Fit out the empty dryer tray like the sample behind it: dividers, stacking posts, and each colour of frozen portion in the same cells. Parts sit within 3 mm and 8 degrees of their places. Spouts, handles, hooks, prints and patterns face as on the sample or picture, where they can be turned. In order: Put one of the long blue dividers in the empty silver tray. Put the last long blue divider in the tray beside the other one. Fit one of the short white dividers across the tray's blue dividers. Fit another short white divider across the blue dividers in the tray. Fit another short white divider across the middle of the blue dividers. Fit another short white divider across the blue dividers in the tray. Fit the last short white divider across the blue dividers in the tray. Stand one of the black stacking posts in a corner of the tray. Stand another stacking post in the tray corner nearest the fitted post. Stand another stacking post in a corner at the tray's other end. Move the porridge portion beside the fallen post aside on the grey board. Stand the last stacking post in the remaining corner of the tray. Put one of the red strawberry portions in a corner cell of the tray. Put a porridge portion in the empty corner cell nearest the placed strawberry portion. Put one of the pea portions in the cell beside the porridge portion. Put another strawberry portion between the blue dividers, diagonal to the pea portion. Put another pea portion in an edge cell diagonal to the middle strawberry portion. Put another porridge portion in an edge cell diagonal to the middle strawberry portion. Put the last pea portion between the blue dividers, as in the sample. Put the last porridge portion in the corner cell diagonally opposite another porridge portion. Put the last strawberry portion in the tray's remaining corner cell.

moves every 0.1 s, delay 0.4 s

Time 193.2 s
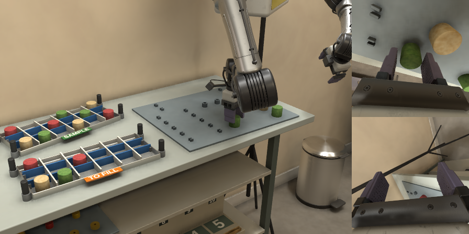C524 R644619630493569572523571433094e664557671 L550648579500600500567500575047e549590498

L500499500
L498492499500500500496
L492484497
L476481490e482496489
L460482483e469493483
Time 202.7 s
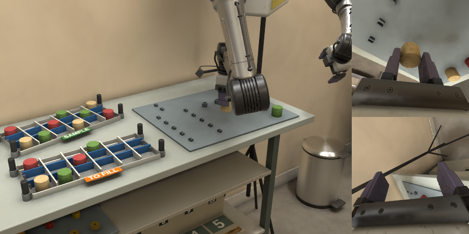C524 R644619630493569572523571433094e664557671 L538635586500600500545500589037e541594502

L453500459
L453501458
L453501458e459448471
L453500459
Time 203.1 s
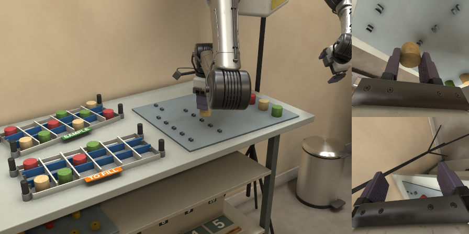C524 R644619630493569572523571433094e664557671 L520633570500600500545500589037e529585489

L452499459
L453500459
L453500459
L453500459
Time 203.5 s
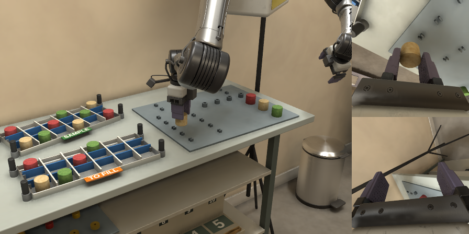C524 R644619630493569572523571433094e664557671 L500634552500600500545500589037e511564475

L453500459
L454502459
L456505460
L459510463
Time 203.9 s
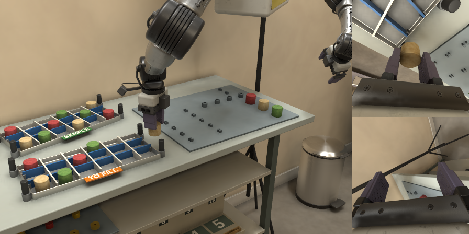C524 R644619630493569572523571433094e664557671 L479634535500600500545500589037e496541469

L468514472
L482516484
L492514494
L498507498
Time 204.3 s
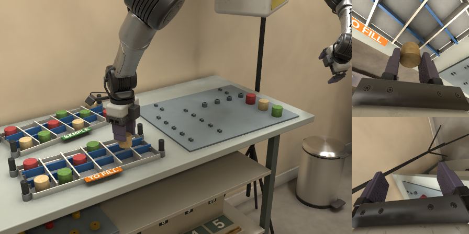C524 R644619630493569572523571433094e664557671 L458634517500600500545500589037e487528470

hold
hold
hold
L500505501
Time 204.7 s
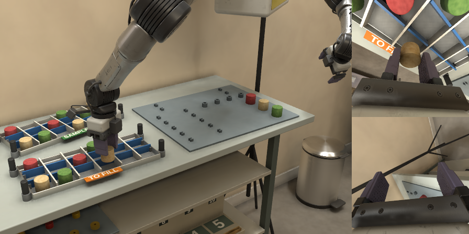C524 R644619630493569572523571433094e664557671 L448641509500600500545500589037e491536470

L499510500
L499513501
L500515501
L500513500
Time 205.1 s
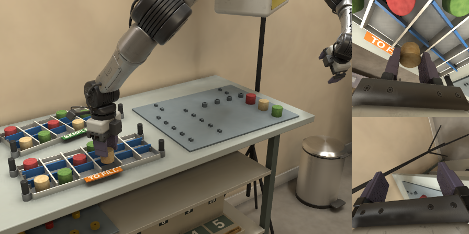C524 R644619630493569572523571433094e664557671 L448641509500600500545500589037e491537470

L500508499
L500503500
hold
hold
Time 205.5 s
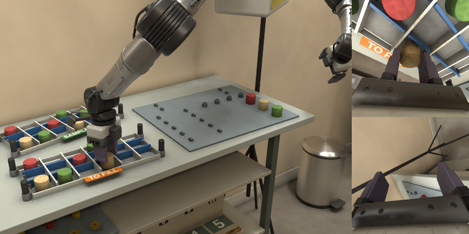C524 R644619630493569572523571433094e664557671 L448647509500600500545500589037e494545471

L500500500
hold
hold
hold
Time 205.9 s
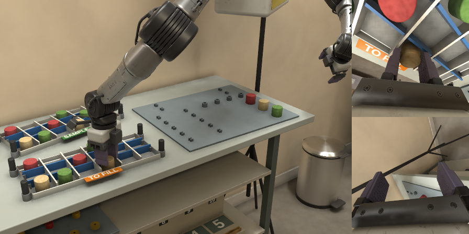C524 R644619630493569572523571433094e664557671 L448648509500600500545500589037e494546471

L500500500500500500510
L500500500500500500509
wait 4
L500497500
L501489501
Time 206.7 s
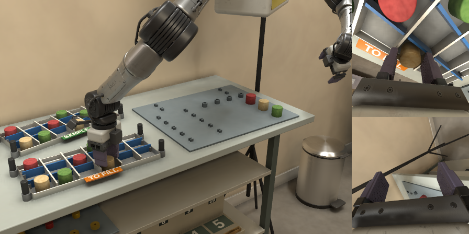C524 R644619630493569572523571433094e664557671 L448648509500600500545500589047e494545471

L508482505
L524481515
L540484526
L550491533
L554496536
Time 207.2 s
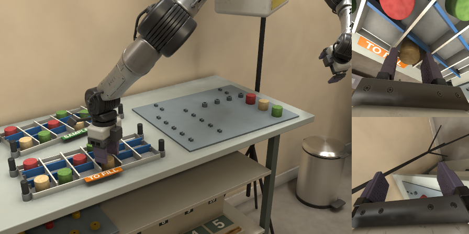C524 R644619630493569572523571433094e664557671 L449645509500600500545500589046e493543471

L555498536
L555500536
L555500536
L554500536
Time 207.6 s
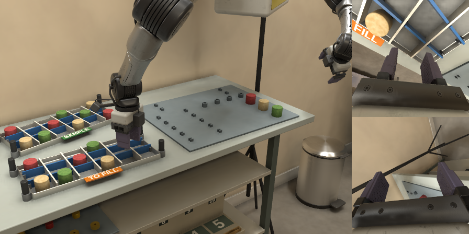C524 R644619630493569572523571433094e664557671 L467639521500600500545500589046e492534469

L554500536
L554501536
L555501536
L555500536
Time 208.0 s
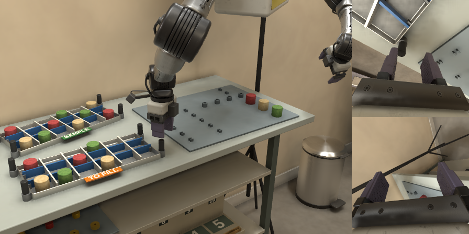C524 R644619630493569572523571434094e664557671 L491639536500600500545500589046e502546469

L555500535
L554500536
L554500536
L554500536
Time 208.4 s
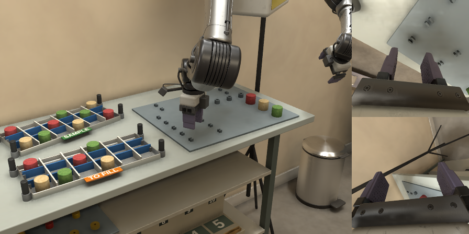C524 R644619630493569572523571434094e664557671 L518639553500600500545500589046e526569476

L554500535
L554500535
L555500535e541510533
L554500536
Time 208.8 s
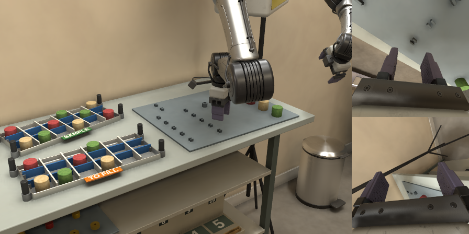C524 R644619630493569572523571434094e664557671 L542639569500600500545500589046e548581488

L554501536
L553501535
L550502533e529500533
L543503528
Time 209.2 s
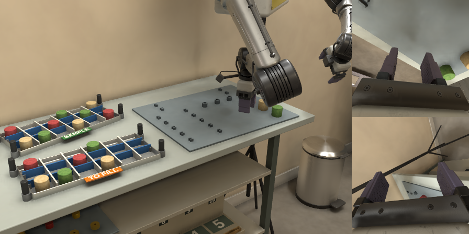C524 R644619630493569572523571434094e664557671 L563639582500600500545500589046e563585499

L530505520
L518506511
L508504504
hold
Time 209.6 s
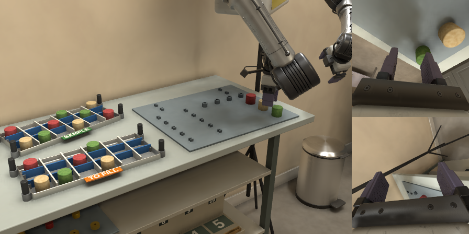C524 R644619630494569572523571434094e664557671 L586640597499600500545500589046e579586514

hold
hold
hold
L499506500
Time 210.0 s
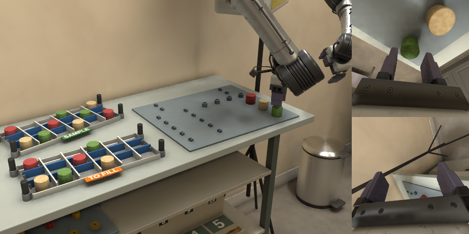C524 R644619630493569572523571433094e664557671 L593641602500600500545500589046e584586521

L499513500
L499515500
L499513500
L500509500
L500503500
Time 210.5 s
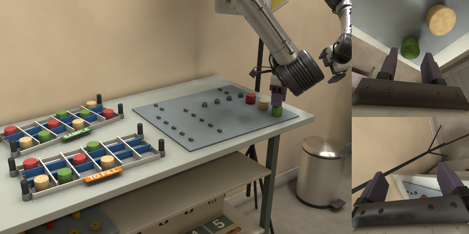C524 R644619630493569572523571433094e664557671 L592643601500600500545500589046e583586521

hold
hold
L500500500500500500488
L500500500
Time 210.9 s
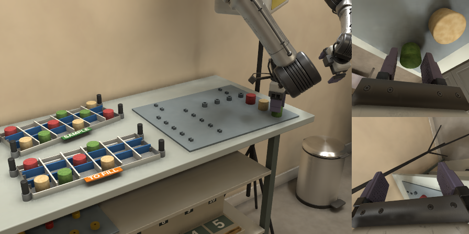C524 R644619630493569572523571433094e664557671 L592648601500600500545500589046e582587522

hold
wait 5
L500499500
L498491498
L492483496500500500496
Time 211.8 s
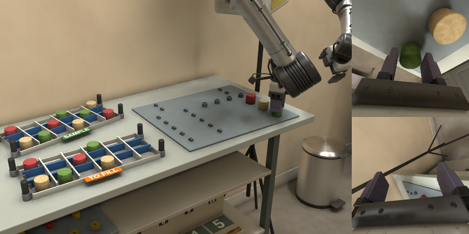C524 R644619630493569572523571433094e664557671 L592648601500600500545500589041e582587521

L477480488e490500484
L461482479
L449488473
L446494470
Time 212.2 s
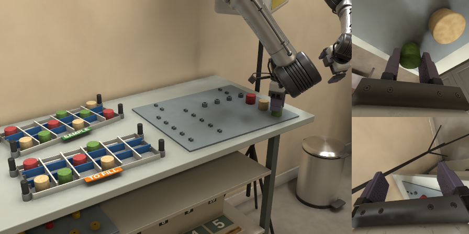C524 R644619630493569572523571433094e664557671 L592646601500600500545500589037e582587521

L444498470
L443500470e461501471
L443500470e457500471
L444500470
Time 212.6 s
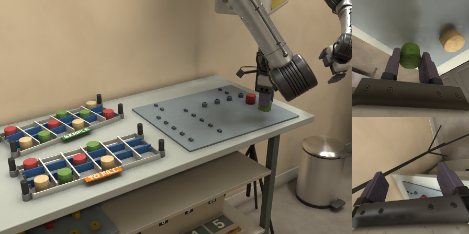C524 R644619630493569572523571433094e664557671 L577639593500600500545500589037e576587512

L444500469
L443500469
L444500470
L444500470
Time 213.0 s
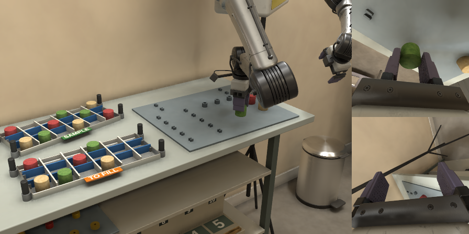C524 R644619630493569572523571433094e664557671 L549638579500600500545500589037e554586496

L444500470
L443500469e453473477
L444500469
L444500470
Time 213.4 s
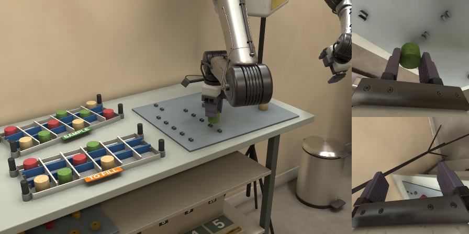C524 R644619630493569572523571433094e664557671 L524638565500600500545500589037e536580484

L444501470
L443500470
L444500469
L445501470
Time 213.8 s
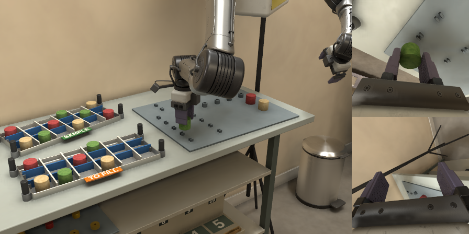C524 R644619630493569572523571433094e664557671 L499638552500600500545500589037e516567475

L447502472
L452503474
L465505480
L479506488
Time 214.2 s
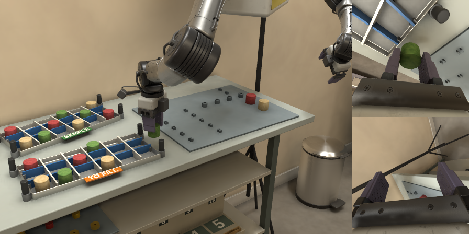C524 R644619630493569572523571433094e664557671 L477639541500600500545500589037e506558472

L491504495
hold
L500500500
hold
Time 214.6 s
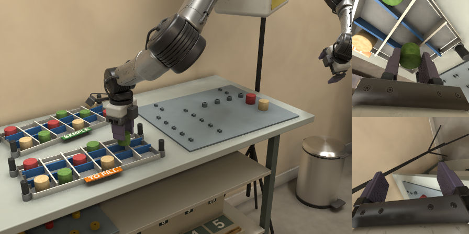C524 R644619630493569572523571433094e664557671 L457640530500600500545500589037e499553473

L500501500
L500505500
L500510501
L500514501
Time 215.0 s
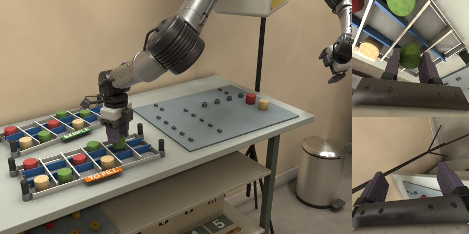C524 R644619630493569572523571433094e664557671 L454641529500600500545500589037e498554473

L500516500
L500513500
L500508500
L500504500
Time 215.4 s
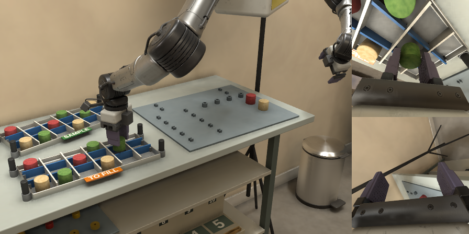C524 R644619630493569572523571433094e664557671 L454644529500600500545500589037e499556474

hold
L500501499
hold
L500500500
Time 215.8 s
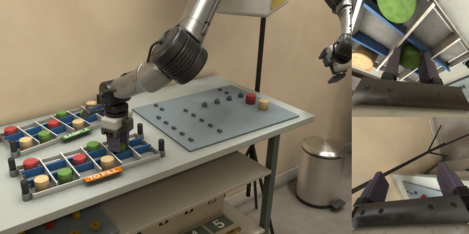C524 R644619630493569572523571433094e664557671 L454649529500600500545500589037e500560476

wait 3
L500500500500500500510
L500500500500500500509
hold
hold
L500499500
L500493500
L501485500
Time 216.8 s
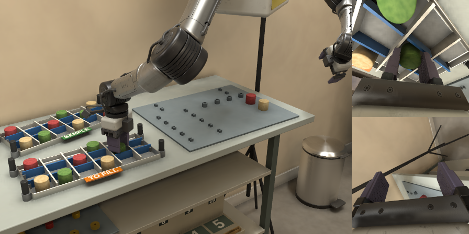C524 R644619630493569572523571433094e664557671 L454649529500600500545500589043e500561476

L513481508
L529482520
L543489530
L551495535
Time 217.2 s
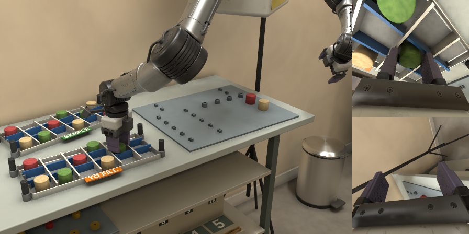C524 R644619630493569572523571433094e664557671 L454648529500600500545500589046e500560475

L553498537
L553500538
L553500537
L553500537
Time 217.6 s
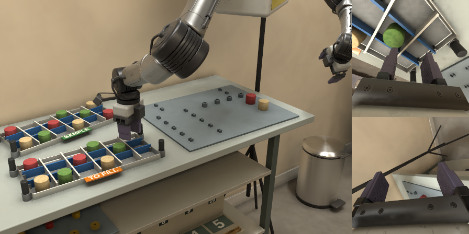C524 R644619630493569572523571433094e664557671 L465641536500600500545500589046e502557473

L553500537
L553500538
L553500537
L553500537
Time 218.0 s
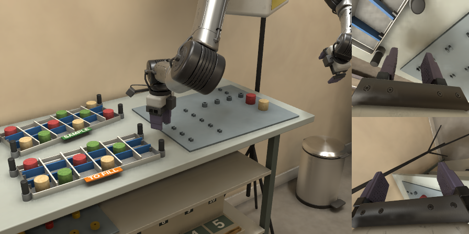C524 R644619630493569572523571434094e664557671 L489640552500600500545500589046e513570478

L553501537
L553501537
L553500537
L553499537
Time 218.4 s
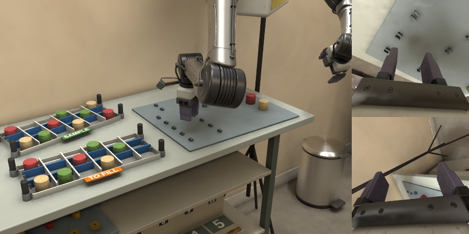C524 R644619630493569572523571434094e664557671 L515640570499600500545500589046e533588492

L553500537e535511535
L552500537e532508535
L552500537e533504536
L554500537e534501536
